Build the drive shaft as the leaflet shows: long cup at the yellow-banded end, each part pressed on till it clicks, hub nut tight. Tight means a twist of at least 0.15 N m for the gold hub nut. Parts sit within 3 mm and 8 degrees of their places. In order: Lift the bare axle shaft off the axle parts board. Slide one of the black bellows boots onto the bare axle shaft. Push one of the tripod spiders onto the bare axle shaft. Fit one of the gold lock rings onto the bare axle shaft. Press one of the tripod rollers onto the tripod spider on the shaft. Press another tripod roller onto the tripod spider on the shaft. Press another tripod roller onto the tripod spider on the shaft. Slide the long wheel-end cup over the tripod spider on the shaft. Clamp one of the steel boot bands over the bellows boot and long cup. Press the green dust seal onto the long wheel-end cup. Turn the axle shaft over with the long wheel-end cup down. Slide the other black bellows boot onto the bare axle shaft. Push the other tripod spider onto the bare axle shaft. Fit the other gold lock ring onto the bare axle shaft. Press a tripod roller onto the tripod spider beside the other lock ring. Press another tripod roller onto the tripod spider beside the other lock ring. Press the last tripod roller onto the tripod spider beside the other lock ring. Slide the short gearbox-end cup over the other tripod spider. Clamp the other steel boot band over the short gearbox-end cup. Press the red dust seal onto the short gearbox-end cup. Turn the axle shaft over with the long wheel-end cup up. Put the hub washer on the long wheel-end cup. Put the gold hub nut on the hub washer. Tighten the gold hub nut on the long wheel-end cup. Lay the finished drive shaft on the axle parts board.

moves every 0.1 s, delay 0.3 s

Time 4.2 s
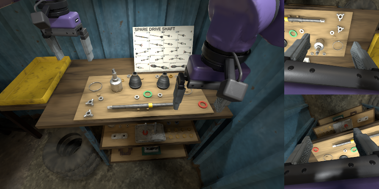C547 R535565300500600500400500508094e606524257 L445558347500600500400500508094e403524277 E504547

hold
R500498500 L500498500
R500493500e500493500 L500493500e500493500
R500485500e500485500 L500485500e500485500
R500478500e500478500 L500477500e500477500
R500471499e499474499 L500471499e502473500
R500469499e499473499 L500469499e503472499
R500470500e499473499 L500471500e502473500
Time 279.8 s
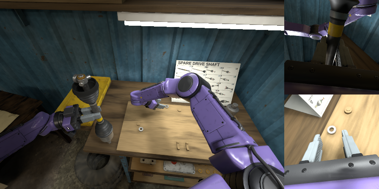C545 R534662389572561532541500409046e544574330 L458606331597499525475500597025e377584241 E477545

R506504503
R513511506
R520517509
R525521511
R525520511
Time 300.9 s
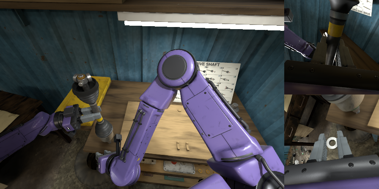C545 R452646300437565542577546544026e524547318 L458606331597499525475500597025e377584241 E477545

R459457440505459513500
R465458443508458512500
R472462446510457511500
R479466452512457509500
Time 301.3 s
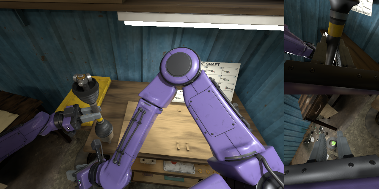C545 R435631280416553511545557569026e525546318 L458606331597499525475500597025e377584241 E477545

R487470458514457509500
R494475466516457508500
R501479473518458507500
R507483482520459505500
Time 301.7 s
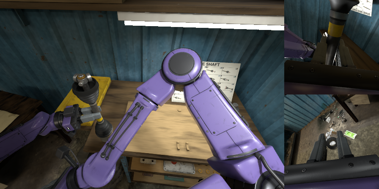C545 R424618261414543472497551586026e526548319 L458606331597499525475500597025e377584241 E477545

R512485490521460504500e499514505
R516487500522460503500e498510503
R520488510524461502500e497504500
R522488520526463501500
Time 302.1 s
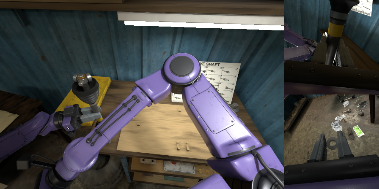C545 R423610250430544444455534583026e527552321 L458606331597499525475500597025e377584241 E477545

R524487529529465499500
R525484538531466498500
R525481546533468497500
R524475554535472496500e500464480
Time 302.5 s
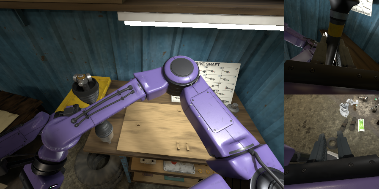C545 R430605252462563432417509555026e526553321 L458606331597499525475500597025e377584241 E477545

R522468561537476495500e503461477
R521460566539480495500e506459474
R519454567540484495500e508459471
R518447564540488496500e512460469
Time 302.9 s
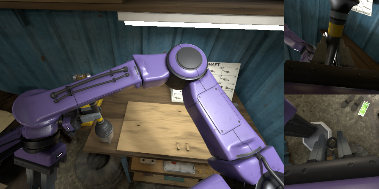C545 R438599267487586451402497520026e526542316 L458606331597499525475500597025e377584241 E477545

R517441559539492497500e514462469
R517435553538496499500e517465468
R517431549537499500500e518468469
R517429545535500501500e517475473
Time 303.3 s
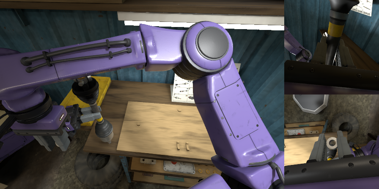C545 R445584289498600494400498498026e529528307 L458606331597499525475500597025e377584241 E477545

R516432542533501502500e515481479
R513450534527501502500e513489487
R509473525521501501500e509494494
R506499515
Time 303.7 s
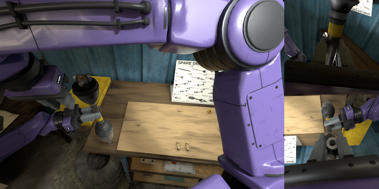C545 R451561307498593537400501493026e535517297 L458606331597499525475500597025e377584241 E477545

R503515507506500500500
R501519502
R500514499
R501507499
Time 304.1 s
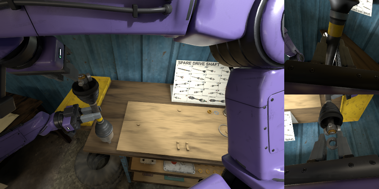C545 R454549317497580560400501494026e539514294 L458606331597499525475500597025e377584241 E477545

hold
hold
hold
R500504499
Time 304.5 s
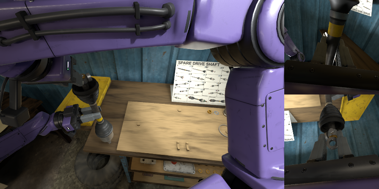C545 R454555317497579562400501494026e539515295 L458606331597499525475500597025e377584241 E477545

R500509500
R501517502501498500500e501506510
R501522504502497500500e502508513
R501523504e503508513
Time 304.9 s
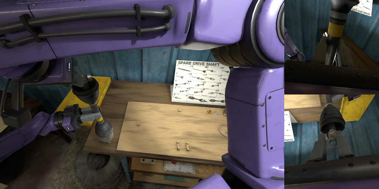C545 R454556318497579561400501494026e539515295 L458606331597499525475500597025e377584241 E477545

R501519504501498500500
R501511503
R500505503
R500501505
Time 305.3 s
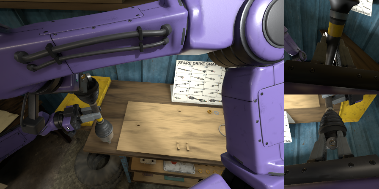C545 R455563319496578563400501492026e540517298 L458606331597499525475500597025e377584241 E477545

R500500506
R500499506
R500499504
hold
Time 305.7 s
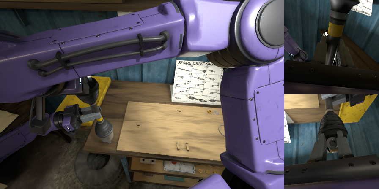C545 R455566321495578563400501491026e540518300 L458606331597499525475500597025e377584241 E477545

hold
hold
R501499499500500501516
hold
hold
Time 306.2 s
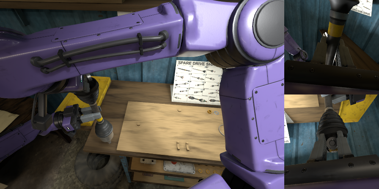C545 R454566322495578563400501491026e540519301 L458606331597499525475500597025e377584241 E477545

hold
hold
R500496498
R500489497
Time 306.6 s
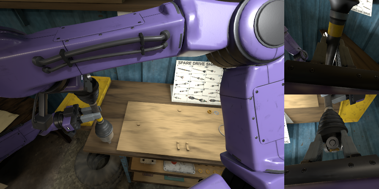C545 R454565323495578563400500491042e540519301 L458606331597499525475500597025e377584241 E477545

R501476493e501495493
R502464490500497499518e502493491
R502460488500489497500e508496497
R502462490499479495500e514501507
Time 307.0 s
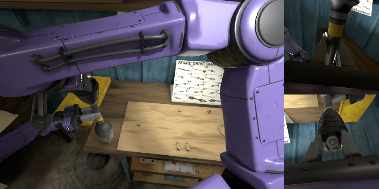C545 R454564322495578563400500491042e540518300 L458606331597499525475500597025e377584241 E477545

R503470492498466492500e520512521
R504477495497455489500e522522532
R504483497498449487500e519529536
R503486499499447486500e513532535
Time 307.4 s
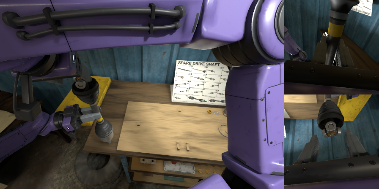C545 R455552319490578561402503479060e543517300 L458606331597499525475499597025e377584241 E477545

R501490500500447485500e504532530
R500495502501447484500e497530525
R499500506501448481500e488527519
R498507510500450479500e479522513
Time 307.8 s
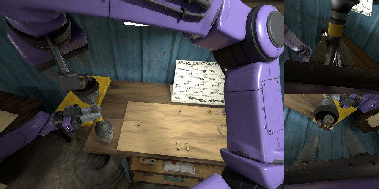C545 R455545317472582549425513435060e549526311 L458606331597499525475500597025e376584241 E477545

R497515518494460475500e468512502
R496523523489472471500e459502491
R495526523485490472500e456494483
R495526519485504477500e460490479
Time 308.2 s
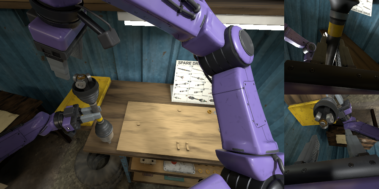C545 R456544319465589528482523404060e546535318 L458606331597499525475500597025e377584241 E477545

R498519512490510485500e474491483
R501512506e488495491
R503505502499504498500e497497497
R502502500
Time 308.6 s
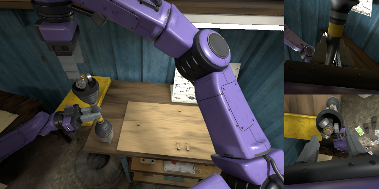C545 R454553328494600504516505401060e532535314 L458606331597499525475500597025e377584241 E477545

hold
hold
hold
hold
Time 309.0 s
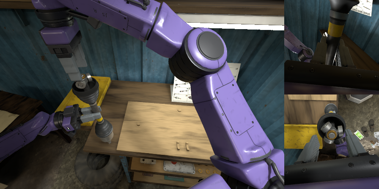C545 R454556330500600499509499400060e529534312 L458606331597499525475500597025e376584241 E477545

hold
R502499499
hold
R501499499
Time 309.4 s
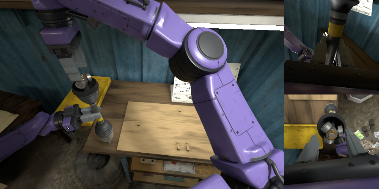C545 R454556330500600500509500400060e529534312 L458606331597498525475500597025e377584241 E477545

hold
hold
hold
hold
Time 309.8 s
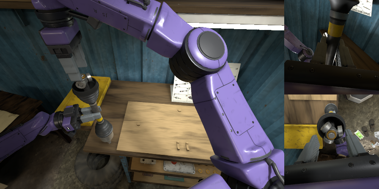C545 R454556329500600500509500400060e529534312 L458606331597499525475500597025e377584241 E477545

R500504499500499500500
R500508498500498500500
R499516498
R500520499501498500500
R500520499
